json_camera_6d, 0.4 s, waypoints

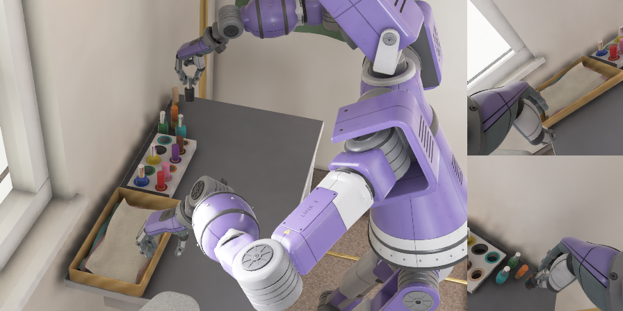R -124 -215 2042, -5 78 63, -97 -20 17, 7, tips 16 34 124, 24 57 125, 7 55 125, -10 43 56. L -149 203 1584, -5 77 63, 97 19 -16, 42, tips 15 -18 124, 21 -75 125, 4 -75 125, -12 -76 122. Base. Camera 1281, 4 -78 -63
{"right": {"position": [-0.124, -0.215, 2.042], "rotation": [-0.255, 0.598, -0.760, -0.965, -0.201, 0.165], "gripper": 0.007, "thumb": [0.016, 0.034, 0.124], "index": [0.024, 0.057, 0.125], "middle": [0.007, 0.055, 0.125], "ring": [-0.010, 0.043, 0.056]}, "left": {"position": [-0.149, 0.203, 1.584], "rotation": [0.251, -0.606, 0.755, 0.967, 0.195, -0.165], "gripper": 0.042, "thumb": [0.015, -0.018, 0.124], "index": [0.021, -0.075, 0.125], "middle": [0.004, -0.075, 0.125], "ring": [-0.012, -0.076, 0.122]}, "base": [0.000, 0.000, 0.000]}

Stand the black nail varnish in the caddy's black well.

{"right": {"position": [-0.190, -0.129, 1.932], "rotation": [-0.255, 0.602, -0.757, -0.966, -0.196, 0.170], "gripper": 0.000, "thumb": [0.016, 0.045, 0.121], "index": [0.023, 0.051, 0.123], "middle": [0.006, 0.049, 0.123], "ring": [-0.010, 0.043, 0.056]}, "left": {"position": [-0.149, 0.203, 1.584], "rotation": [0.251, -0.606, 0.755, 0.967, 0.195, -0.165], "gripper": 0.042, "thumb": [0.015, -0.018, 0.125], "index": [0.021, -0.075, 0.126], "middle": [0.004, -0.075, 0.125], "ring": [-0.012, -0.075, 0.122]}, "base": [0.000, 0.000, 0.000]}
